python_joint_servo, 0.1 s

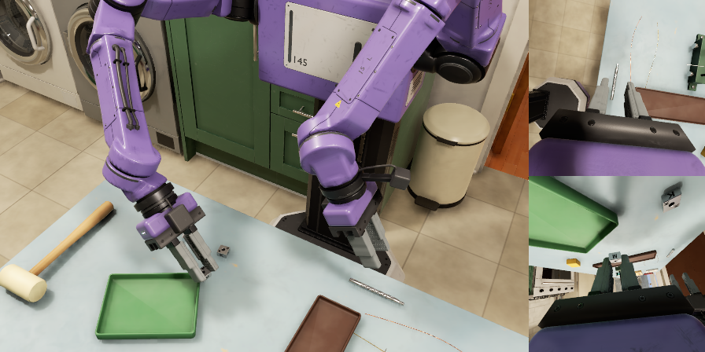R joints 108 23 52 81 -12 -37 -55, 597 9 70, 14 70 -70, -98 19 0, 18. L joints 151 1 18 114 -27 -68 -23, 447 245 103, 0 50 -87, 100 0 0, 30. Torso joints 670. Camera 993 356 764, -63 -37 -68, -50 86 0
right.servo_j([1.879, 0.408, 0.914, 1.407, -0.203, -0.654, -0.963])
right.gripper.move(0.018)
left.servo_j([2.634, 0.011, 0.313, 1.990, -0.479, -1.190, -0.400])
left.gripper.move(0.030)
torso.move(0.670)

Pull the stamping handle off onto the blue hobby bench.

right.servo_j([1.813, 0.421, 0.936, 1.222, -0.154, -0.767, -0.984])
right.gripper.move(0.000)
